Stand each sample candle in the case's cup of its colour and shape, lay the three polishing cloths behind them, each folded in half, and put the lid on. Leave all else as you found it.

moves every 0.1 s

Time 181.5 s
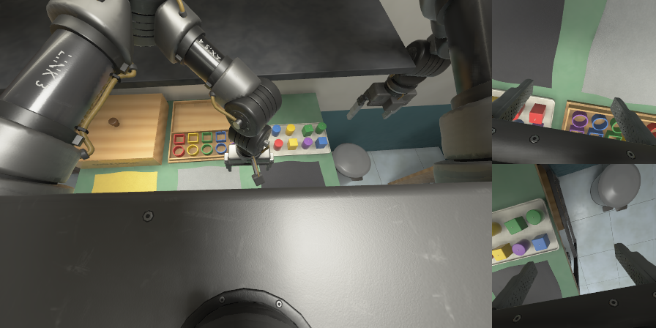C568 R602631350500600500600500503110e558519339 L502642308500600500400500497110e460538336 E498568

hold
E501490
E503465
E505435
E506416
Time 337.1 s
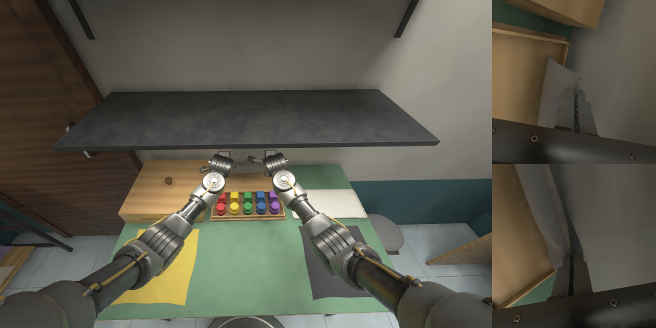C545 R524653409498568573499427568003e559624300 L477654408498568573499427568002e442624300 E500546

hold
hold
hold
hold
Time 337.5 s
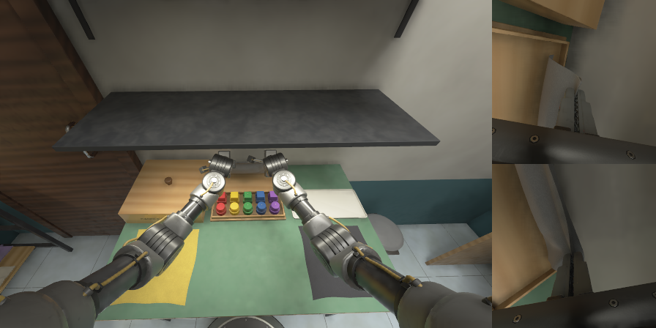C545 R524653409498568573499427568003e559624300 L477654408498568573499427568002e442624300 E500546

hold
hold
R500506492497500500500 L500505492497500500500
R500511483494500500500 L501511483494500500500
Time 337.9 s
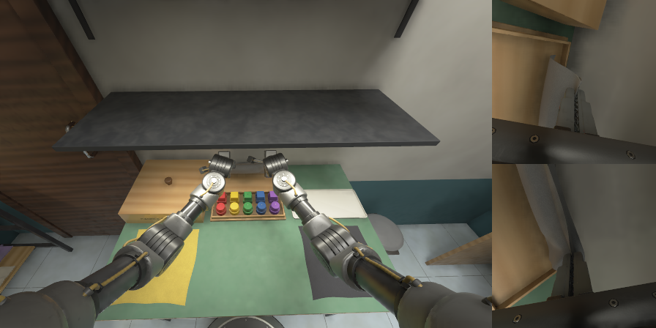C545 R524655408498570572499428570003e559625299 L477655407498570572499428570002e442624300 E500546

R501516477493500500500 L501516477492500500500e502510488
R501516477493500499500 L501517477492500500500
R501518479492500499500 L500517479492500500500
R500518481492500500500 L500518481492500500500
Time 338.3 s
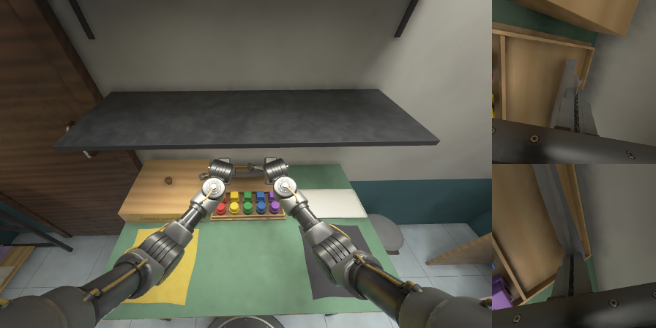C545 R525661400499576565498435576003e559628295 L477661399499576564499436576002e442627296 E500546

R500517483492500500500 L500518483493500500500
R500516484493500500500 L500516484494500500500
R501515485494500500500 L500515484494500500500
R500515486494500500500 L500514485493500500500
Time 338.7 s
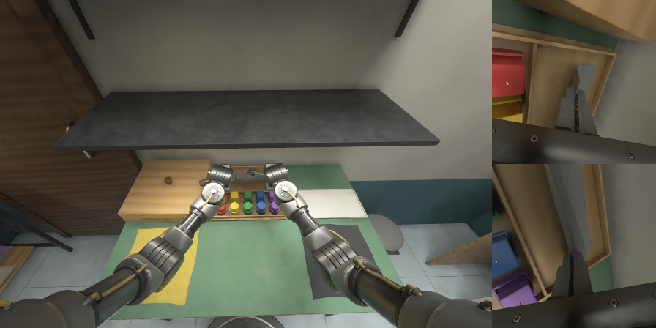C545 R525667394498581558498442581003e559630292 L477667393499581558499442581002e443629293 E500546

R500513487494500500500 L501514487494500500500
R500513488495500500500 L501513489495500500500
R500510491496500500500 L500511491496500500500
R500507494 L500506494
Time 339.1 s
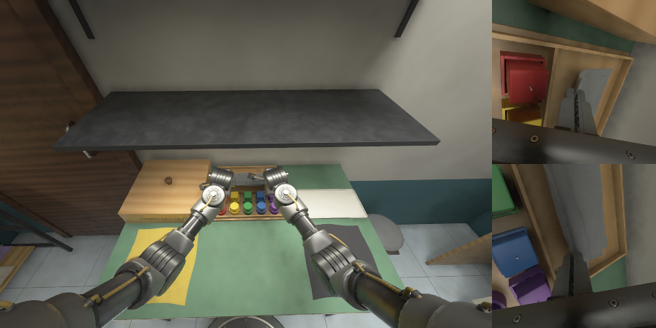C545 R525671390498585553498447585003e558631290 L477671389499585553499447585002e443630291 E500546

R500503497 L500503497
hold
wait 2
R500499501500500500516 L500499501500500500516
R500498502 L500498502
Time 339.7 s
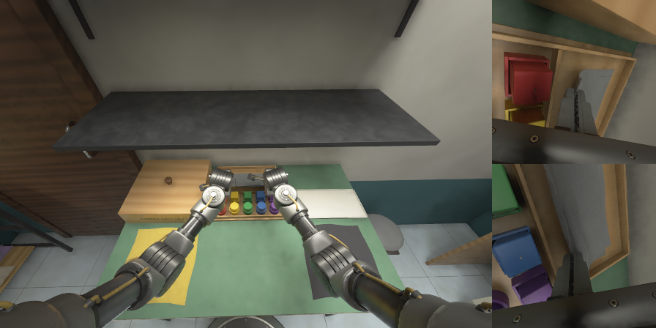C545 R525672389498585553498447585003e558631290 L477672388499585552499448585002e443631291 E500546

hold
R500498501 L500498501
R500496499 L500496499
R500492497 L500492497
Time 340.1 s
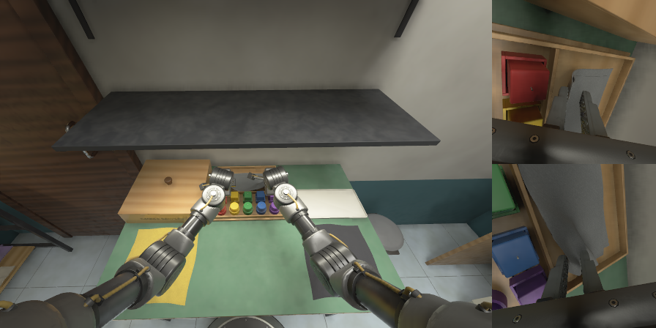C545 R525671390498585553498447585019e558631290 L477671389499585552499448585018e444630291 E500546

R500487496 L500487496
R500482495 L500482495
R500476495 L500476495
R500474494500500500534 L500474494500500500534
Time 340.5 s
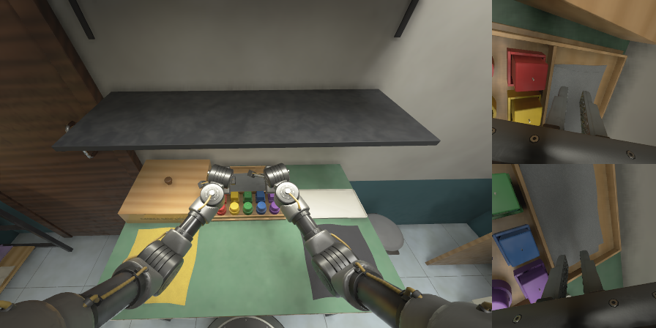C545 R525665388498585553498447585019e559631290 L477665387499585553499447585018e442630291 E500546

R499475492501501500500 L499475493501500500500
R498479490502501500500 L498479491502501500500
R498482488503501500500 L497482490502501500500
R497483488503501500500 L497484490502501500500
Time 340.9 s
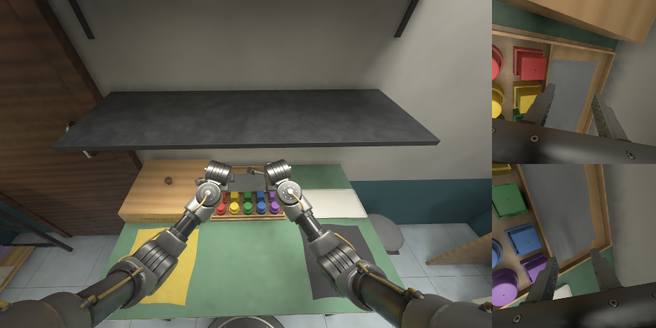C545 R524656384499584555499445584052e562631290 L477656384499584554499446584052e438631291 E500546

R498486490 L498486492502501500500
R498490493501501500500 L498490494502501500500
R499495496 L499494497
R500498498
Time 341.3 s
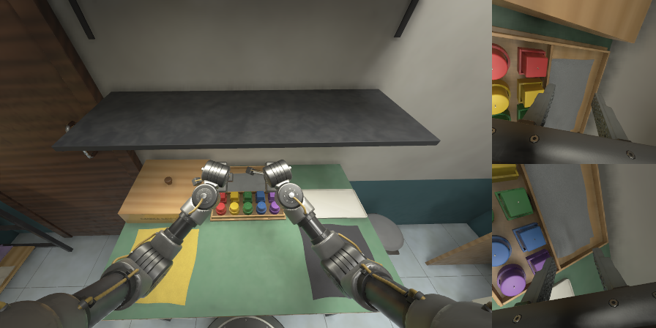C545 R523652381500583556500444583053e565631290 L476652381500583556500444583052e435631290 E500546

hold
hold
hold
B499500497
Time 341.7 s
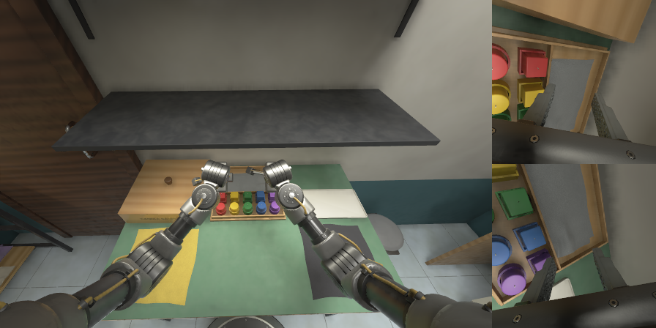C545 R524652381500583556500444583053e565631290 L476652381500583556500444583052e434631290 E500546

B496500487
B492500473
R502499499 L502499498 B487500458
R503499498501500500500 L503498498 B483501446
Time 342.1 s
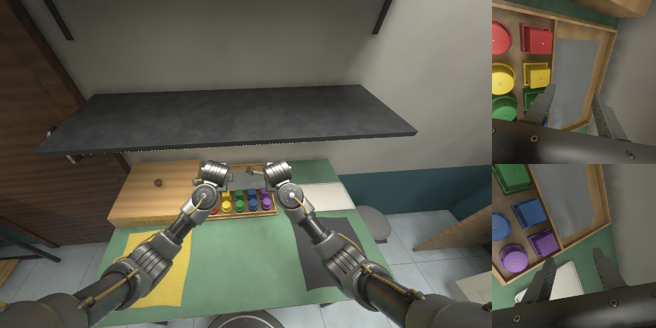C546 R524652381500583556500444583053e564631292 L476652381500583556500444583052e434631290 E500546

B480501435
L502499499 B478501428
R500499500 L501500500 B476502423
B475502419
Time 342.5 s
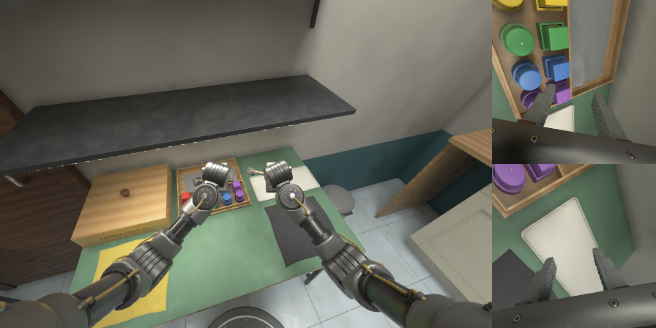C545 R524652381500582557500443582053e564632293 L477652381500583556500444583052e433631290 E500546

B475502420
B476502425
B478502431
B482501441
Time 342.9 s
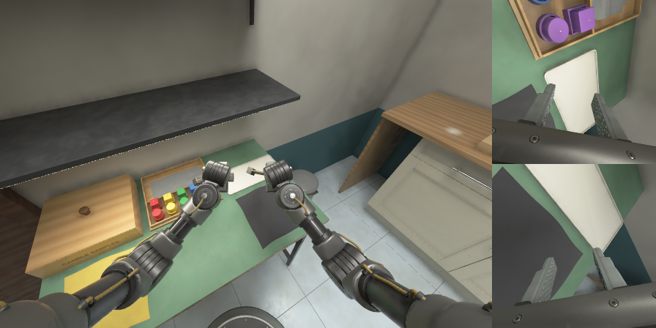C545 R524652381500582557500443582053e564632292 L476652382500583556500444583052e433631291 E500546

B485501451
B489501464
R498501501 L498501500 B493500477
L498500500
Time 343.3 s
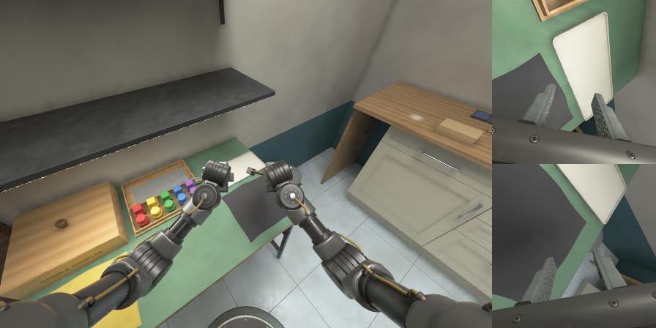C545 R524652381500582557500443582053e565632290 L476652382500583556500444583052e434631291 E500546

R497500501 L497501500
hold
hold
hold
